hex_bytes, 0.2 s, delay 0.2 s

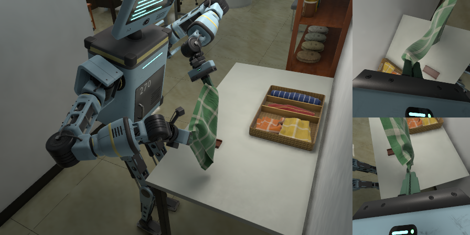R -2 731 828, 49 72 49, 81 -17 -56, 2. L 109 659 1049, 38 76 -53, -83 53 17, 2. Base. Camera 1825, -4 60 80, 100 7 0

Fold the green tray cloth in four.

7B47D774E7DC6F97C1FFF8178608387838AC94EFFF800800800
